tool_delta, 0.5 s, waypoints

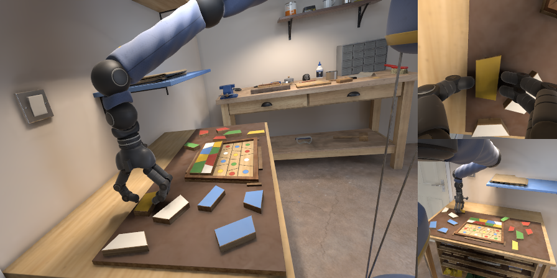R -246 355 562, 0 100 0, 99 0 -14, 49, tips 0 -36 159, 15 35 161, -15 35 161. Base. Camera 388, -5 32 94, 99 16 0

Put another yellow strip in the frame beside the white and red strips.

R501500506500500500495t500504499i500496499m500496499
